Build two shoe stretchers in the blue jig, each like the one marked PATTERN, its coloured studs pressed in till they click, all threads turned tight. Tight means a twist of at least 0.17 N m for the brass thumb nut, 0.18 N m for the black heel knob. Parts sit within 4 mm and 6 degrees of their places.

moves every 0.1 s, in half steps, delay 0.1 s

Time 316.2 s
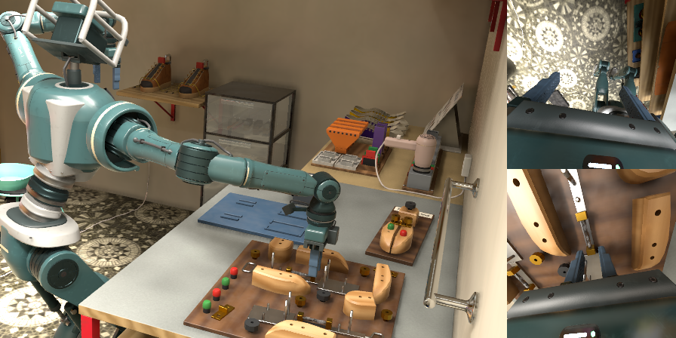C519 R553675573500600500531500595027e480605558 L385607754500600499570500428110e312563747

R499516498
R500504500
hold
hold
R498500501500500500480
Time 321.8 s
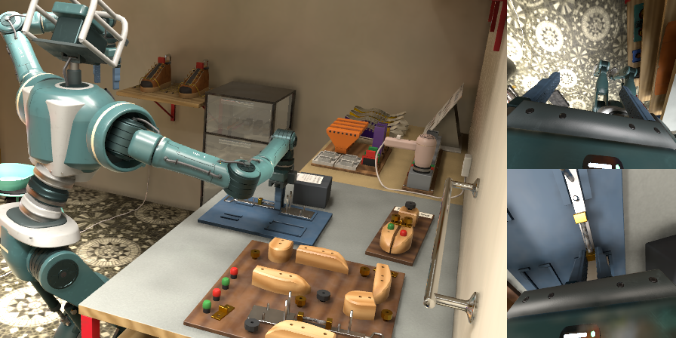C519 R535677681501600502534498594018e505631611 L385607754500600499570500428110e312563747

hold
hold
hold
R500496500
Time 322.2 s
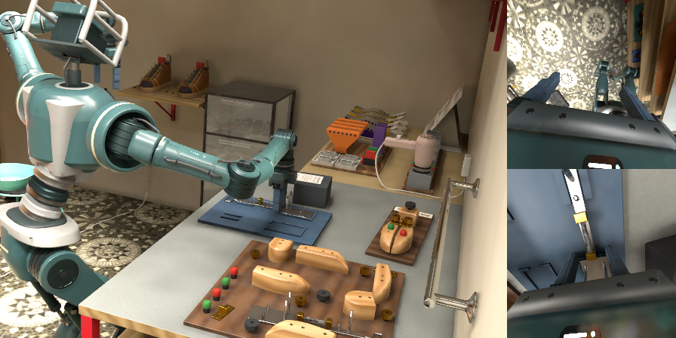C519 R535677681501600502534498594051e505631611 L385607754500600499570500428110e312563747

R500478500
R499452498
R498422494
R500408481
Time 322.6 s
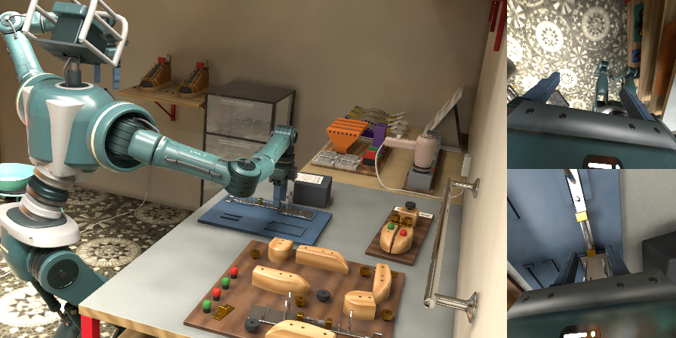C519 R535672681501600502534498594051e505630611 L385607754500600499570500428110e312563747

R498432442e501460450
R498468400e489468405
R496488375
R495496373498500501500
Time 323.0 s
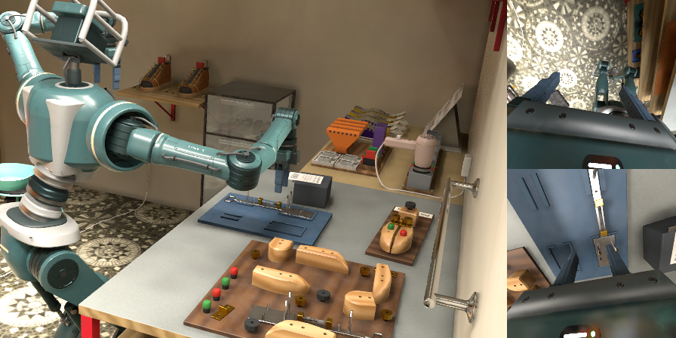C519 R535658669501600502534498594051e505622601 L385607755500600499570500428110e312563747

R496498375
R495500377
R495500373
R495500373
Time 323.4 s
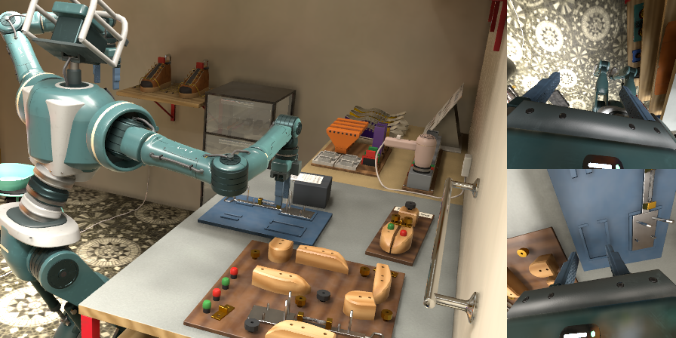C519 R534657642501600501534499594051e496617577 L385607754500600499570500428110e312563747

R497498376498498501500
R497498376
R496498375
R495500373
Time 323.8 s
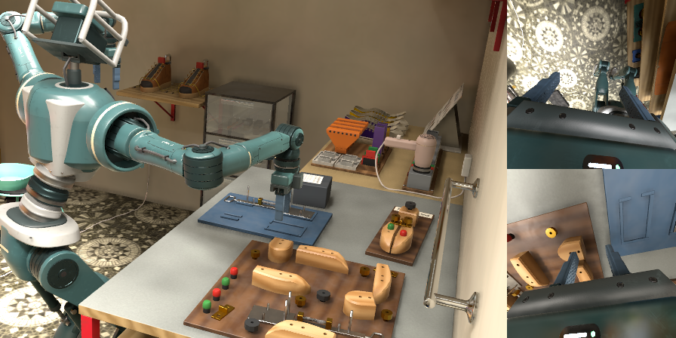C519 R533657615501600501533499594051e481607560 L385607754500600499570500428110e312563747

R496500375498500501500
R494500376
R495504377
R496508382
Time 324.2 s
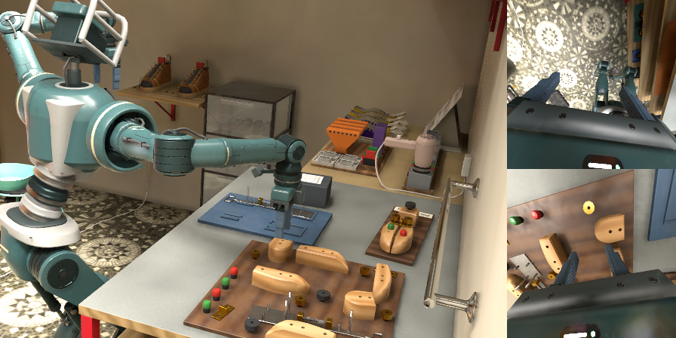C519 R532658588500600500533500594051e467597551 L385607754500600499570500428110e311563747

R497518398
R496528419498500501500
R497534447e491510494
R499530472e498510497
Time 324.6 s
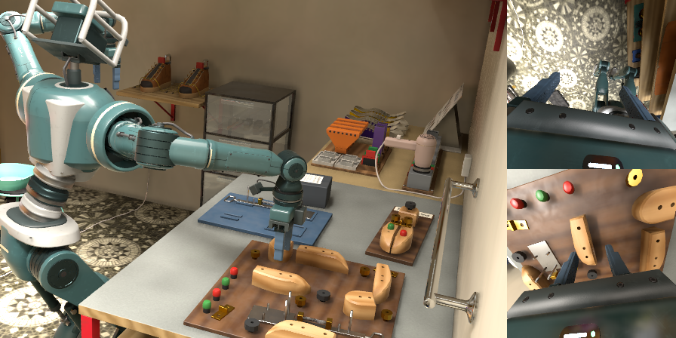C519 R532661566500600500533500594051e459594548 L385607754500600499570500428110e311563747

R500520493
hold
hold
hold
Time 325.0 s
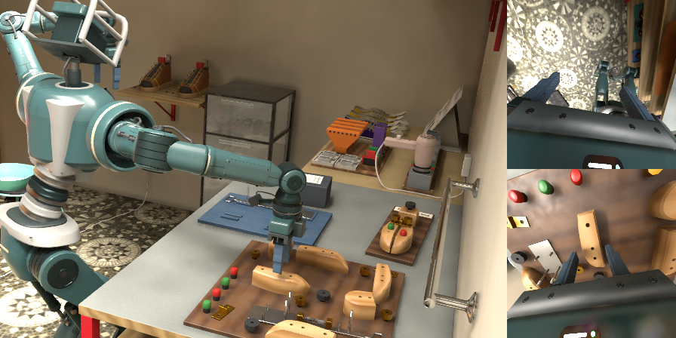C519 R532666563500600500533500594051e459595547 L385607754500600499570500428110e311563747

R500520500
R500540500
R500546500
R500538500500498500500
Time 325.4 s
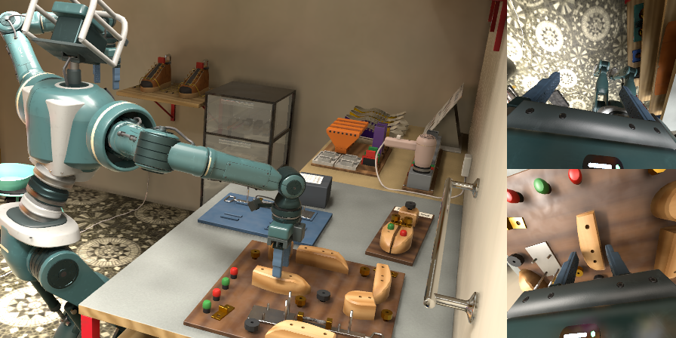C519 R532670563500600500533500594051e460596548 L385607754500600499570500428110e311563747

R500522500
hold
hold
hold
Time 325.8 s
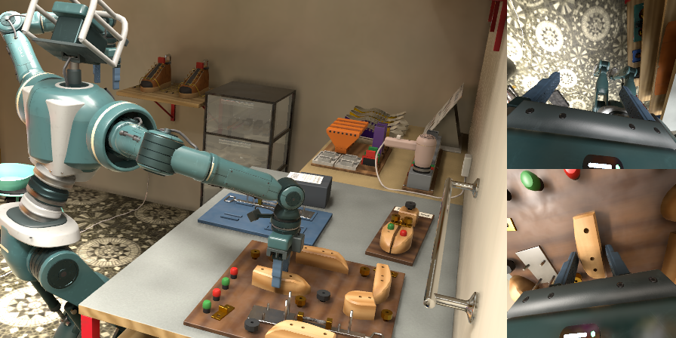C519 R532675563500600500533500595051e461597548 L385607754500600499570500428110e311563747

R500500500500500500477
hold
hold
hold
hold
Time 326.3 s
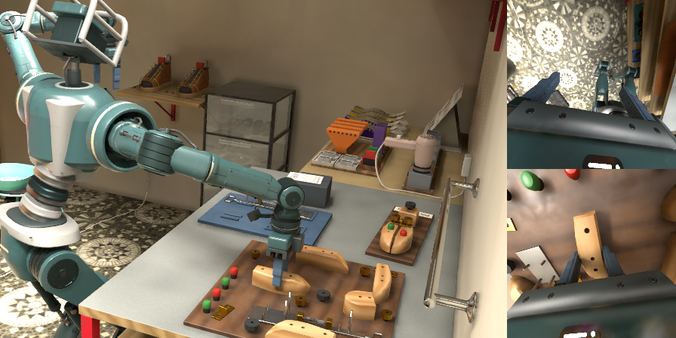C519 R532675563500600500533500595040e461597548 L385607754500600499570500428110e311563747

hold
R500488500
R500464500
R501438513
R505416535
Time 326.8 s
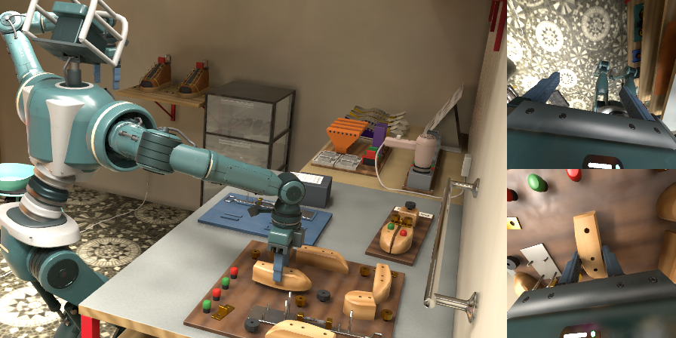C519 R532670563500600500533500595039e461596548 L385607754500600499570500428110e312563747

R513418561501502502500e513502506
R518436588e535512514
R523460611e552520522
R522482621e560528528
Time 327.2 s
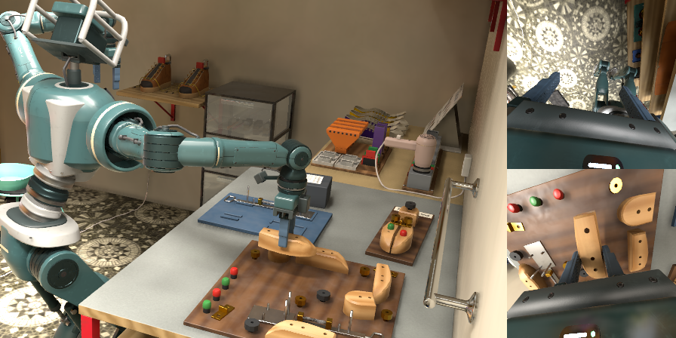C519 R534655578499600500533500594039e463596549 L385607754500600499570500428110e312563747

R522496621e569536537
R522500621502500499500e570544543
R523502623
R523500625
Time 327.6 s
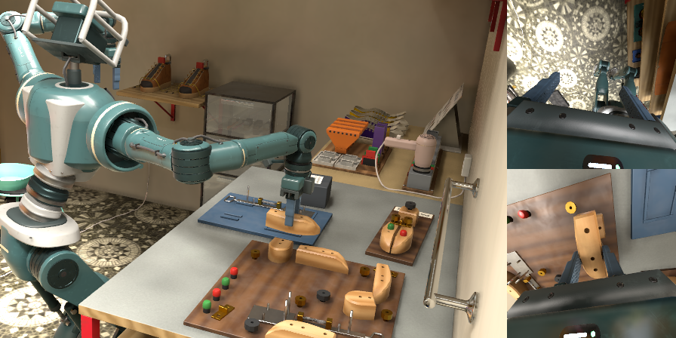C519 R539653604500600500533500594039e477603557 L385607754500600499570500428110e312563747

R522502624
R523500623502502499500
R523500623
R522500621
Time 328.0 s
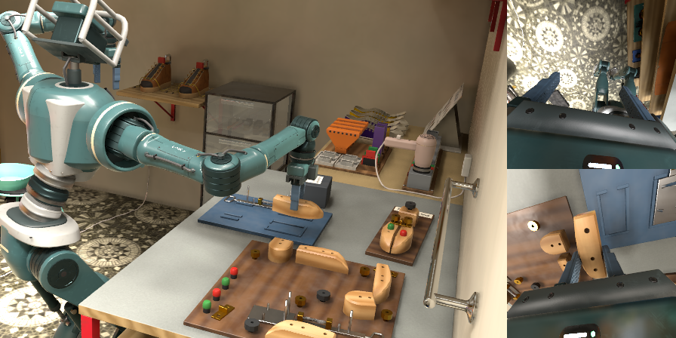C519 R544653630500600501534499594039e493615573 L385607754500600499570500428110e311563747

R522500621500500500500
R521502619
R519502611e530492599
R518500595e518482581
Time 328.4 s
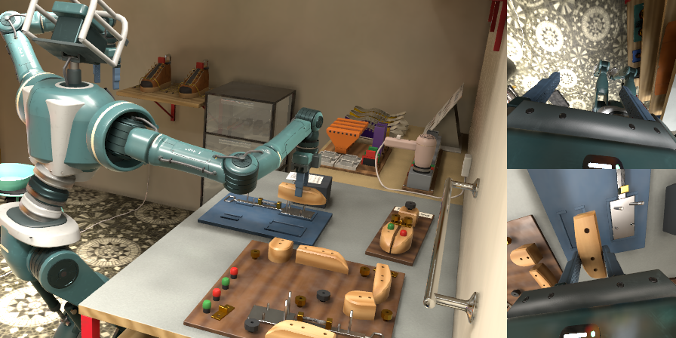C519 R549654656499600501534500594039e504622596 L385607754500600499570500428110e311563747

R513502570
R506514539
R502516515
R502510503
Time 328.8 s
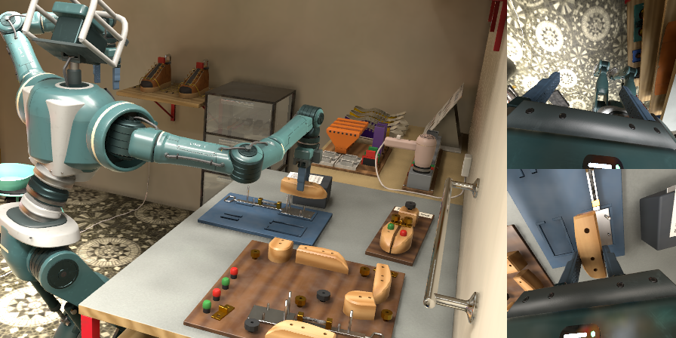C519 R551655668499600501534500594039e507620610 L385607754500600499570500428110e312563747

hold
hold
R501504502
R501508502
R499512503
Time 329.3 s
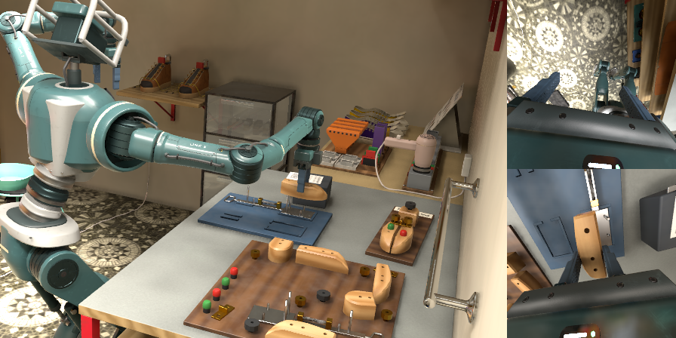C519 R551656669500600501534499594039e507621610 L385607754500600499570500428110e312563747

R501516502499500498500
R500524500
R500534500
R500538500
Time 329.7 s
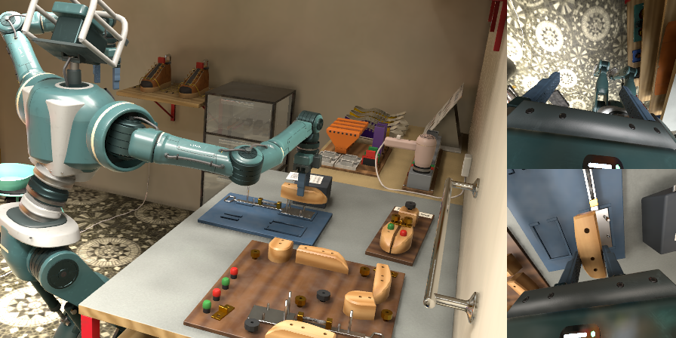C519 R551660669500600500534499594039e507622610 L385607754500600499570500428110e312563747

R500538500
R498538501
R500536500
R500524500
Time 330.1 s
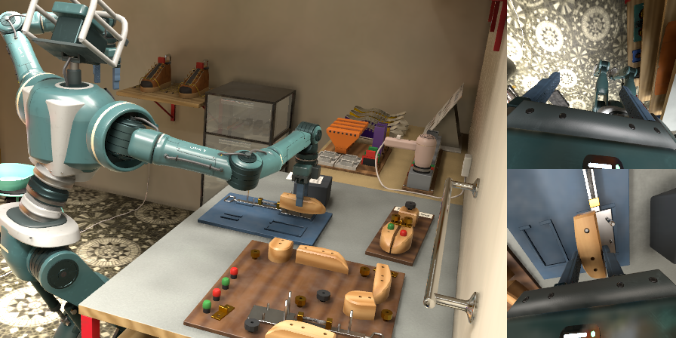C519 R551669669500600500534500594039e506625610 L385607754500600499570500428110e312563747

R500512500
hold
hold
hold
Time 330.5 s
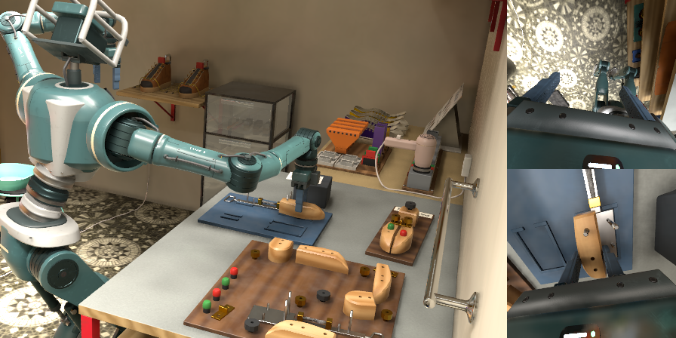C519 R551672669500600501534499594039e506626609 L385607754500600499570500428110e312563747

hold
R500500500500500500512
hold
hold
hold
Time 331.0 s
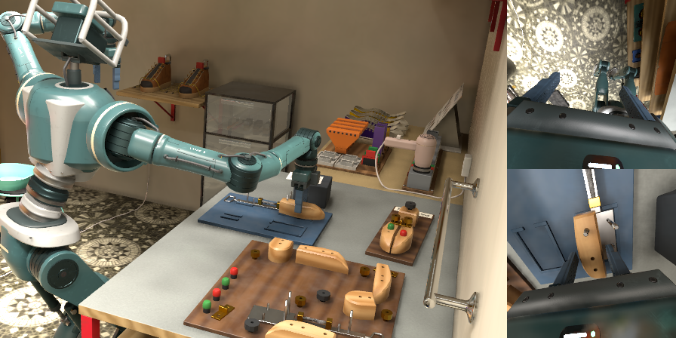C519 R551672669500600501534499594051e506626609 L385607754500600499570500428110e312563747

R500488500
R500466500
R502450480
R507448444
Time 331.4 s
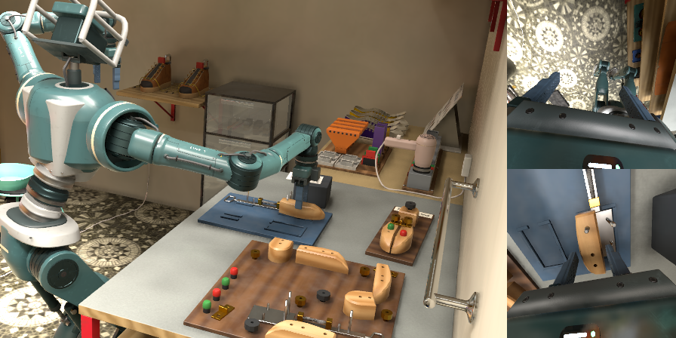C519 R551668669500600501534499594051e506625610 L385607754500600499570500428110e312563747

R512460407
R514476387498498501500
R514490380
R515496379
